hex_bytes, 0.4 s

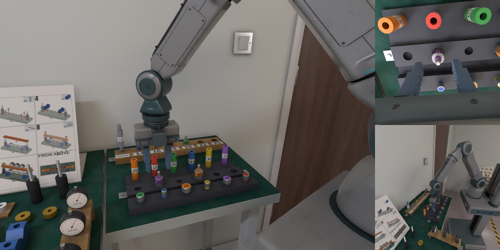R -78 320 535, 0 100 0, 95 0 31, 44. Base. Camera 392, 0 35 94, 100 -1 0

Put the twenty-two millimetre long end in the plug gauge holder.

8078089AF8008008009A5800800800
